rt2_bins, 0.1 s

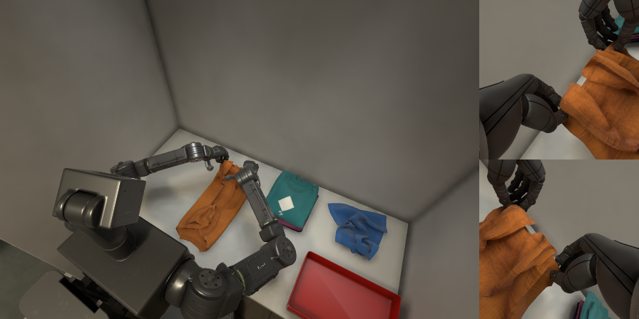R 607 -24 119, 17 6 -98, 91 36 18, 0, tips 15 37 102, 18 51 105, 4 49 105, -11 45 102, -24 46 92. L 609 110 120, 17 -5 -98, -93 31 -18, 0, tips 14 -38 102, 18 -52 106, 3 -50 105, -11 -45 102, -23 -46 92. Base. Camera 16 -349 1069, 53 33 -78, 52 -86 -1

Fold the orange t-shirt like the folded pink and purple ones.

0 126 128 131 129 125 128 255 128 128 128 128 128 128 128 128 128 128 128 128 128 128 128 126 129 131 127 126 128 255 128 128 128 128 128 128 128 128 128 128 128 128 128 128 128 128 128 128
